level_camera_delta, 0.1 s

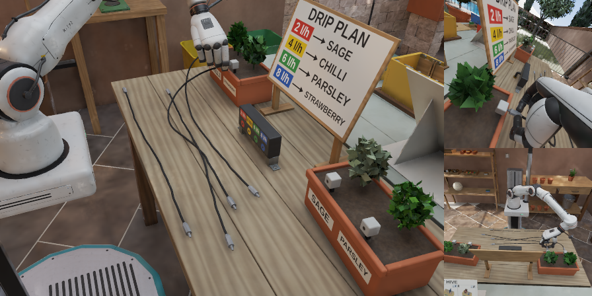R -2 556 1223, 15 99 5, 30 0 -95, 0, tips 24 52 153, 26 80 156, 9 64 90, -15 61 80, -31 60 72. Base. Camera 683, 0 59 81, 100 0 0

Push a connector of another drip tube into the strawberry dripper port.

R504501501500500500500t504521490i505480488m500500500r500500500l501500500 B500500500
